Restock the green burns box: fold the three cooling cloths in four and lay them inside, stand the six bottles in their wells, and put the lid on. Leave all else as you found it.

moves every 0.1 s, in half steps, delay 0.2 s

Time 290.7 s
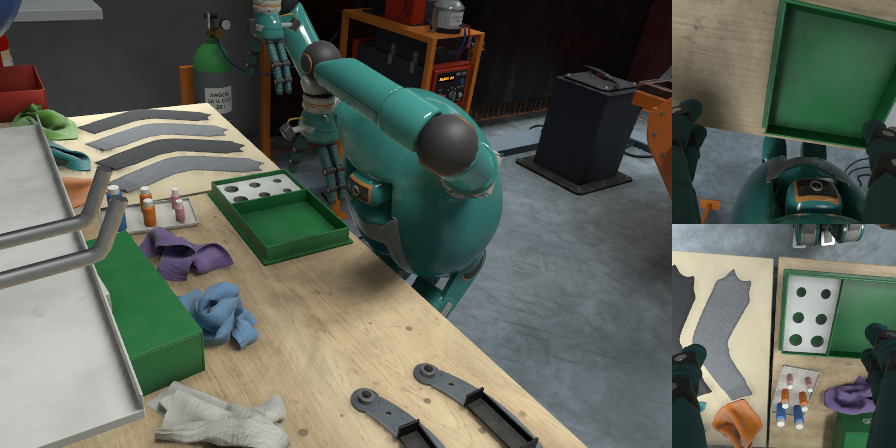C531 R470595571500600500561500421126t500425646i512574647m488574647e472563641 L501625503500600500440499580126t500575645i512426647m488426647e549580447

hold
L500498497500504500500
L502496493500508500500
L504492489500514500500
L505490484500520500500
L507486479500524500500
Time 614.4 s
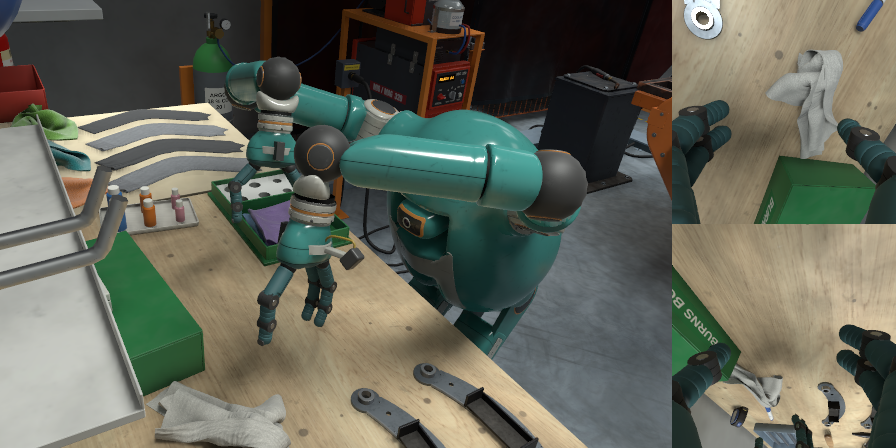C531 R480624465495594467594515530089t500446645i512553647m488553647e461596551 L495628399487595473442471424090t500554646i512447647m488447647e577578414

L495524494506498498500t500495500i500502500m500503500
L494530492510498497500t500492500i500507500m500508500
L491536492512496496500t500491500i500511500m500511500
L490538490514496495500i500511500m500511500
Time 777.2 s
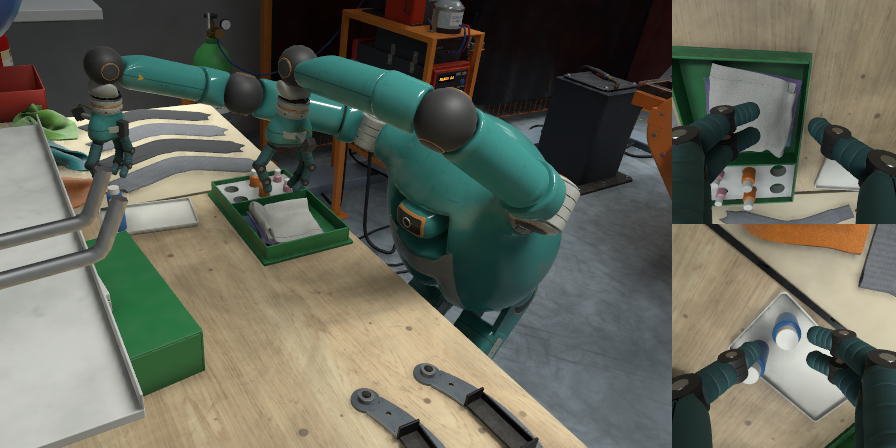C531 R393637521492600503534500594037t500472645i512527647m488526647e458602558 L485626498489599501414491450040t500529645i512472646m488472646e547571449

R500508500i500499500m500499500
R500510500t500503499i500497499m500497499
R501514502t500502500i500498500m500499500
R503518500t500503500i500498500m500497500
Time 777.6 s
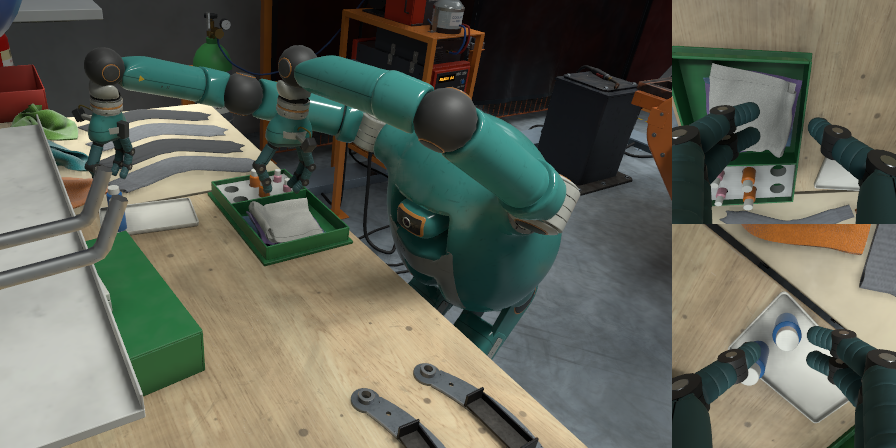C531 R393638521492600503534500594037t500472645i512527647m488526647e457603559 L485626498489599501414491450040t500529645i512472646m488472646e547571449

R500518500t500501501m500499500
R500516500t500502500i500498500m500497500
R500516500t500499500i500499500m500499500
R500512500t500499500m500501500
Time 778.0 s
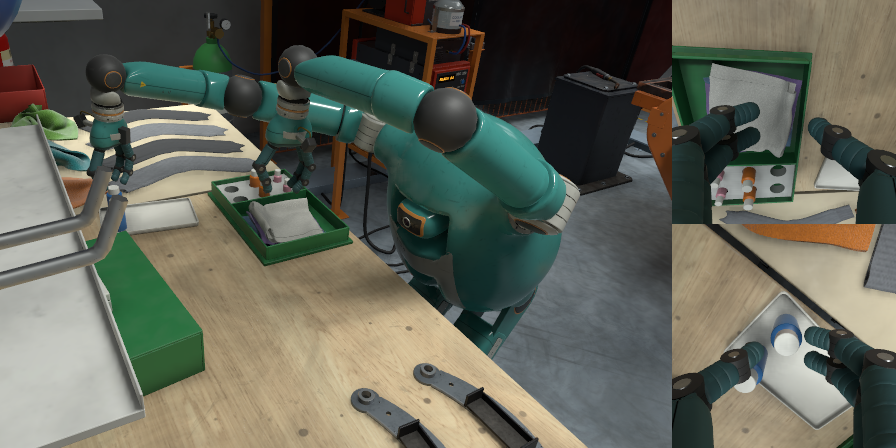C531 R393642521492600503534500594032t500475645i512524647m488524647e456605561 L485626498489599501414491450040t500529645i512472646m488472646e547571449

R500508500t500499500m500501500
hold
R500502500
hold
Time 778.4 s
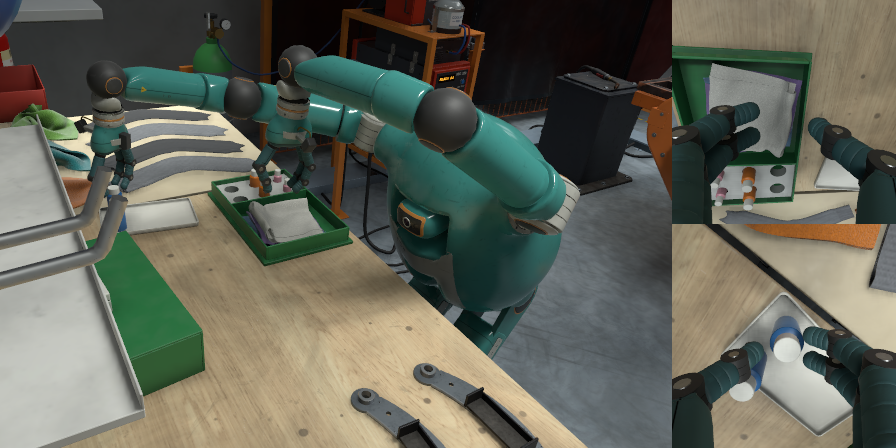C531 R393644521492600503534500594032t500474645i512524646m488524647e456606562 L485626498489599501414491450040t500529645i512472646m488472646e547571449

hold
Rt500503500i500497500m500497500
Rt500502500i500498500m500498500
Rt500502500i500498500m500497500
Rt500502500i500498500
Rt500506499i500495499m500495499
Rt500504500i500496500m500496500
Rt500501500i500499500m500498500
Rt500504499i500496499m500496499
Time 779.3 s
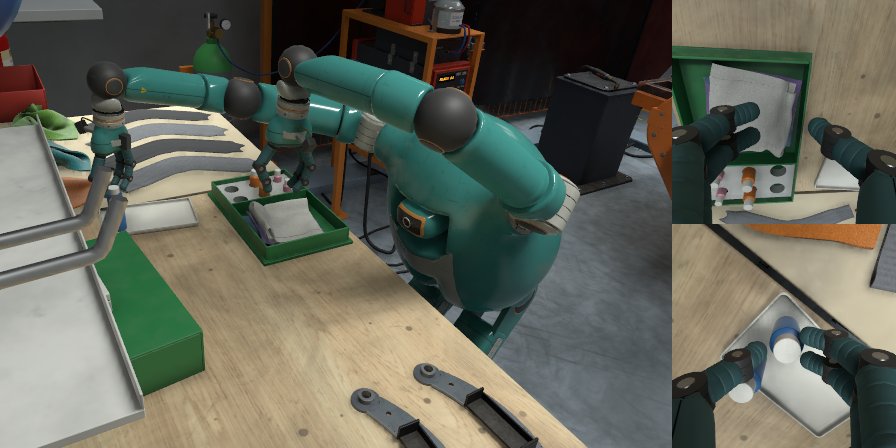C531 R393644521492600503534500594025t500478645i512520646m488520646e456606562 L485626498489599501414491450040t500529645i512472646m488472646e547571449

Rt500501500i500499500m500499500
Rt500504499i500497499m500497499
Rt500500501i500501501m500501501
Rt500502500i500499500m500498500
